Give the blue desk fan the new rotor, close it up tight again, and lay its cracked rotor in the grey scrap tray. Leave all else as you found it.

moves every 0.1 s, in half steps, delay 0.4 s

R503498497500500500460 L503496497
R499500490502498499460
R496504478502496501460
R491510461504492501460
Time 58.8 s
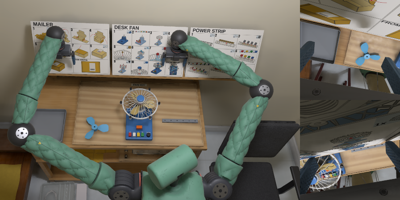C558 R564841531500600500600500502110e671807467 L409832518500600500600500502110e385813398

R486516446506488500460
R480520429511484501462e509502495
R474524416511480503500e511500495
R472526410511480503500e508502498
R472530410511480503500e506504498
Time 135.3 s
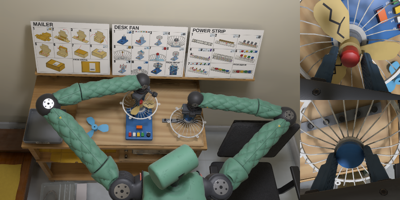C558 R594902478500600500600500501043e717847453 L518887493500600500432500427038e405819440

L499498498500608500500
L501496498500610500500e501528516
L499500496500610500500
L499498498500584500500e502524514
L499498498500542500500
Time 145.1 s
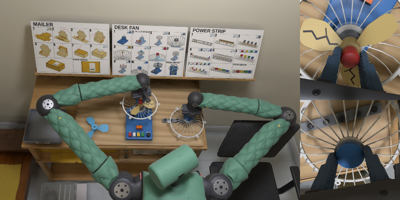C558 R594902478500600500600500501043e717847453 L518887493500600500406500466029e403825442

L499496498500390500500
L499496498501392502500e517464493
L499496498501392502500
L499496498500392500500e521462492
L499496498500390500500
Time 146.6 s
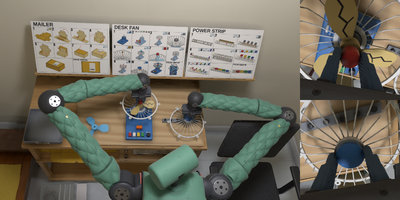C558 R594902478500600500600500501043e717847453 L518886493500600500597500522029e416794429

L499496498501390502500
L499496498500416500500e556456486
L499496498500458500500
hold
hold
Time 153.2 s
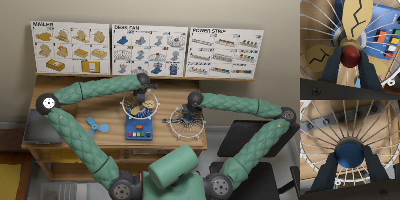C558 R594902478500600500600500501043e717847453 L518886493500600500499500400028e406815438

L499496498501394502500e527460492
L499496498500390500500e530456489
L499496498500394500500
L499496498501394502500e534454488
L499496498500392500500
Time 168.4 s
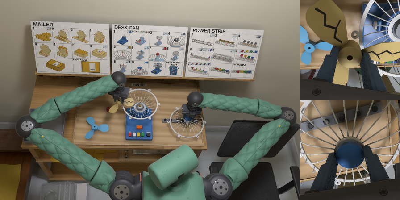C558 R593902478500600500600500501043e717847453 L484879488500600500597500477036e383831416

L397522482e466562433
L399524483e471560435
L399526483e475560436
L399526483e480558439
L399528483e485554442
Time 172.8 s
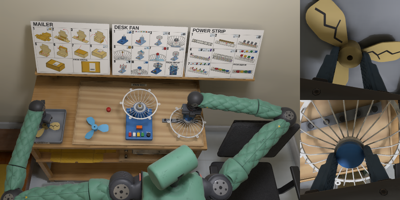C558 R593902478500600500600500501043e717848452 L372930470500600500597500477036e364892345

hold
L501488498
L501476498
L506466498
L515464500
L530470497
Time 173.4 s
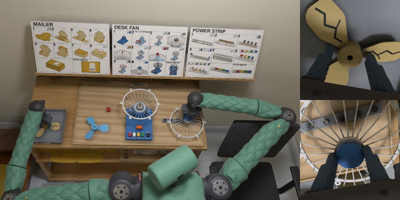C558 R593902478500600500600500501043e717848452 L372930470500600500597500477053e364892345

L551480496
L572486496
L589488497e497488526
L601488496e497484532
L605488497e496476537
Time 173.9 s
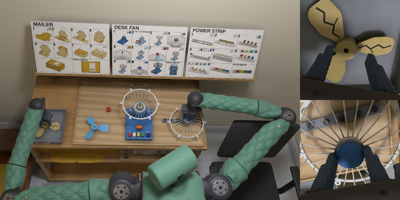C558 R593902478500600500600500501043e717848452 L375923470500600500597500477053e364891346

L605488495500502500500e496470538
L607488494e498470544
L605486495
L607488496499500498500
L607488496
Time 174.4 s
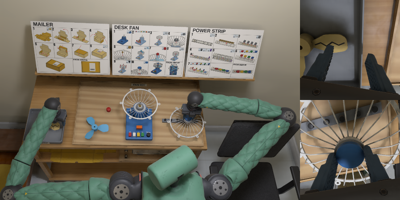C558 R593902478500600500600500501043e717848452 L398921470499600500597501477053e363887350

L605486497
L601488496
L590490495
L570494497
L551504498
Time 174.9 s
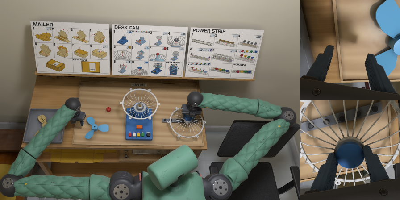C558 R593902478500600500600500501043e717847453 L426919470499600500597501476053e363878362

L532514497
L516520498
L508516498
hold
hold
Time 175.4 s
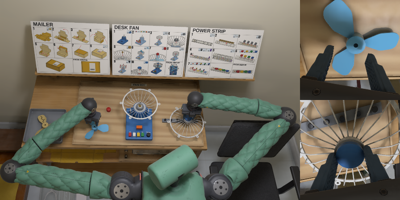C558 R593902478500600500600500501043e717847453 L447918470499600500597501476053e364869376

hold
L499506498
L499516498
L499524498
L500524500
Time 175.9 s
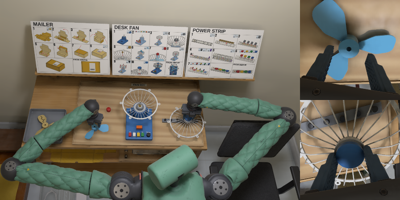C558 R593902478500600500600500501043e717847453 L449921469500600500597500476053e364869377

L499520498
L501514498
L501506498
hold
hold
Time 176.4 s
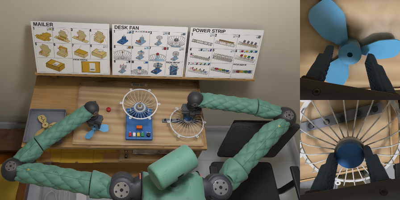C558 R593902478500600500600500501043e717847453 L449927470500600500597500476053e364870377

hold
L501498498500500500460
L501498498500500500460
L502496499500500500460
L502496499500500500460
L501496498500500500490
L501496498500500500490
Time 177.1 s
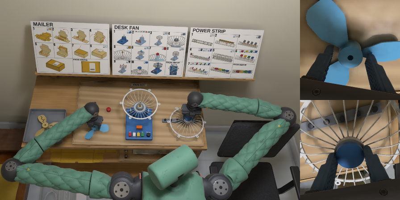C558 R593902478500600500600500501043e717847453 L449929469500600500597500476053e364871376

L501496498500500500490
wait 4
L503480497e502486508
L505462496
L512440492
L524426483
L533410478
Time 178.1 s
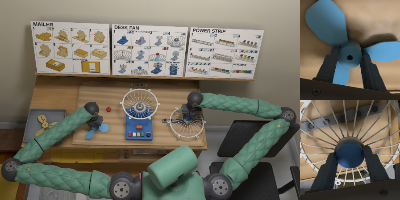C558 R593902478500600500600500501043e717847453 L449929470500600500597500476036e364871376

L540402474
L544400473e508454529
L547400476500500500500e512444534
L556404486e518434549
L568410497e526420563
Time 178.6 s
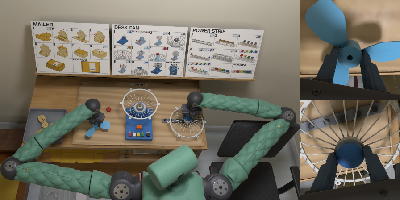C558 R593902478500600500600500501043e717847453 L453913467500600500597500476036e364867378

L579422513
L587436527
L591456541
L591470549e561420595
L593478556e569422597
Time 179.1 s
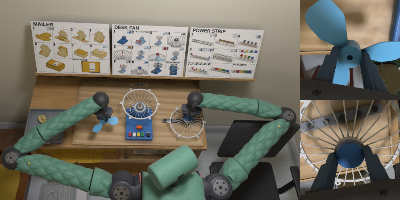C558 R593902478500600500600500501043e717847453 L467888463500600500597500476036e368851388

L594482558e573434596
L594484558e578442596
L589484558e578452590
L582486553e575460580
L571490546e567472568
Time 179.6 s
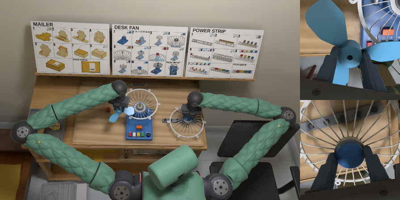C558 R593902478500600500600500501043e717847453 L490877475500600500597500476036e382829411

L556498534e553484555
L535510521
L518518512
L505522503
L499514498
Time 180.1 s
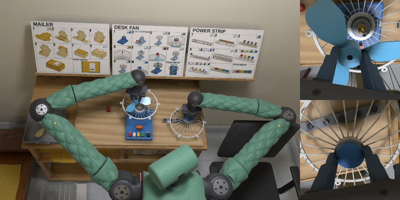C558 R594902478500600500600500501043e717847453 L513874490500600500597500476036e401815432

hold
hold
hold
hold
L498498499
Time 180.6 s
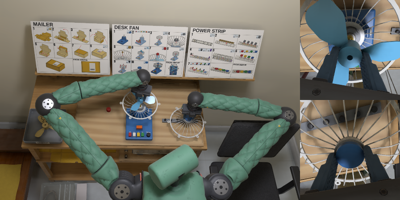C558 R594902478500600500600500501043e717847453 L518878494500600500597500476036e405816438

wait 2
L499498496
hold
L499498498
hold
L501498498
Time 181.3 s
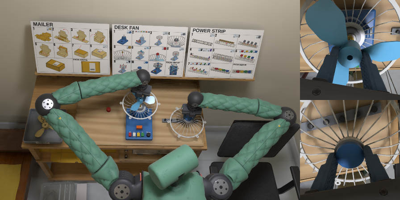C558 R594902478500600500600500501043e717847453 L518878494500600500597500476036e405816438

L501502496
L501510496
L499518498
L499526498
L499530498e504510513
L499532498
L499528498
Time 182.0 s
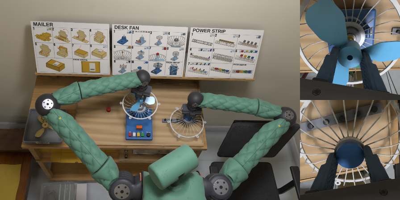C558 R594902478500600500600500501043e717847453 L518879493500600500597500476036e405816438

L499524498
L499514498
hold
hold
L499500496500500500515
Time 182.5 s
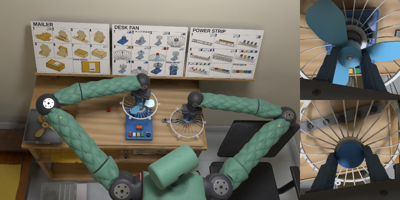C558 R594902478500600500600500501043e717847453 L518888493500600500597500476036e405819440

hold
hold
hold
L501494498
L501480498
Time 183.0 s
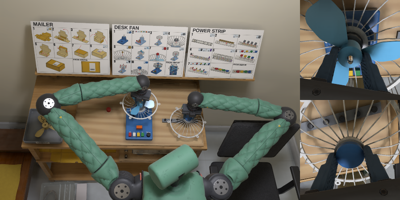C558 R594902478500600500600500501043e717847453 L518890493500600500597500476048e405820440

L498466499
L488454501500498500500e500490492
L478448504500496500500e493488483
L462456507500494500500e483498478
L445472510500492500500e472512475
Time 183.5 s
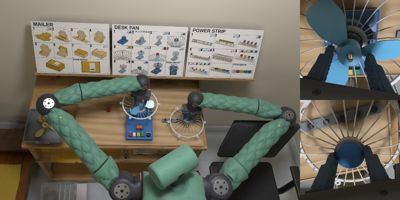C558 R594902478500600500600500501043e717847453 L518888493500600500597500476051e405820440

L425486515500488500500e462524469
L411494517500488500500e456532463
L400500520500486500500e453538459
L396502522501484502500e453540459
L400514520501484502500e458540464
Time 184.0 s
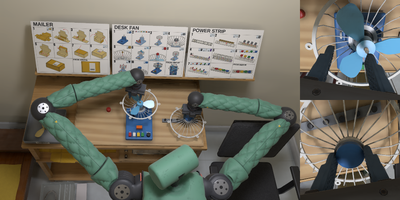C558 R594902478500600500600500501043e717847453 L510879495500600500598500480051e400818433

L411532517501484502494e466540470
L429552514500482500500e474542481
L443568512500482500500e478542490
L461584509501484502500e485538500
L476598505501484502500e490538507
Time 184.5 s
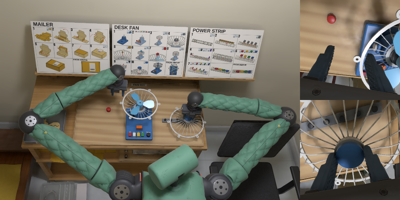C558 R593902478500600500600500501043e717847453 L482881501500600500600500495051e387828420

L486602502502484501500e496538514
L490600501502486499500e498534515
L491590498500490500500e501530518
L493574498500492500500e501526516
L498552499e502516516
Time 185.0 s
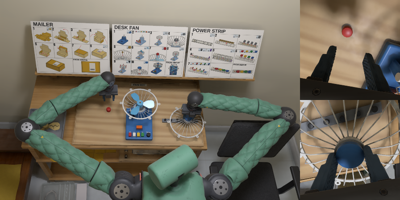C558 R593902478500600500600500501043e717847453 L470901504500600500600500509045e380839415

L499532498
L501514498
hold
hold
hold
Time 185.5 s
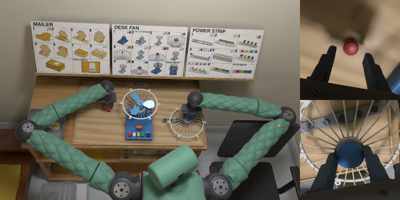C558 R593902478500600500600500501043e717847453 L467923504500600500598500518045e379846417

hold
L504496499
hold
L504496499
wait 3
L501504498
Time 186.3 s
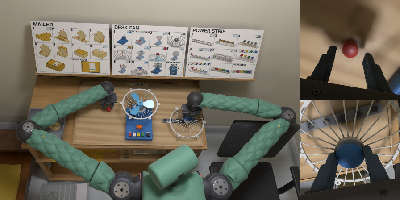C558 R593902478500600500600500501043e717847453 L468926504500600500598500518045e379847417

L501514498
L501524498
L501526498
L501522498
L501514498
L502506499
hold
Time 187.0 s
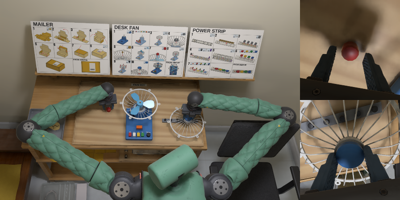C558 R593902478500600500600500501043e717847453 L468929504500600500598500518045e379848418

L503496497
hold
L501496498
hold
L501496498500500500460
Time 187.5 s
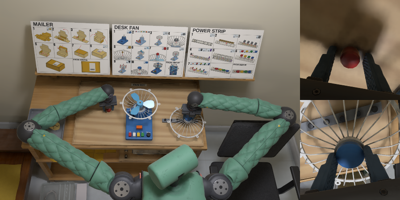C558 R593902478500600500600500501043e717847453 L468933504500600500598500518045e379850419

L501496498500500500460
L502496499500500500460
L502496499500500500470
hold
hold
hold
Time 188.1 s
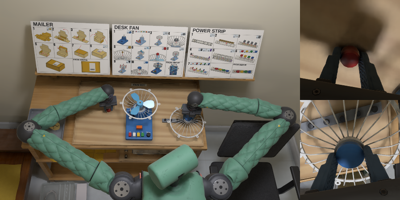C558 R593902478500600500600500501043e717847453 L468933504500600500598500518030e379850419

hold
L501482498
L501466498e508484506
L504444493
L508426485
L509410481
L510402476e504470491
L514394475e505462490
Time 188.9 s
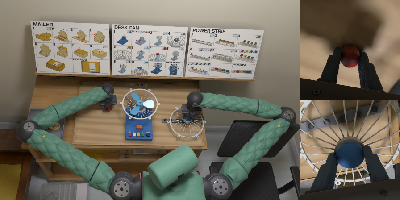C558 R593902478500600500600500501043e717847453 L468931504500600500598500518028e379848418

L518396476e510462497
L531400477e517462510
L544404479e524456520
L562422482e532452532
L579434484e544446544
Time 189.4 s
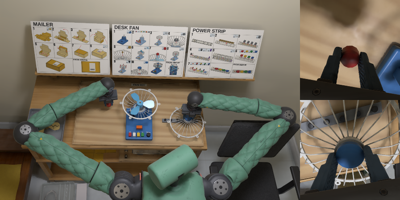C558 R593902478500600500600500501043e717847453 L469909500500600500598500518028e378842413

L590452487e553446555
L597464491e557450563
L604474493e565450569
L602480494e569454566
L592484494
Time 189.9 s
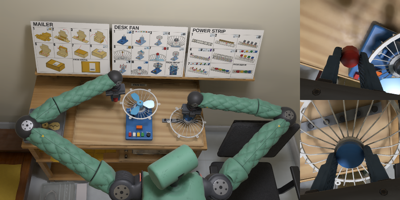C558 R593902478500600500600500501043e717847453 L483884495500600500598500518028e384829417

L577486494
L555498495
L536510496
L520520496
L508520498e513504517
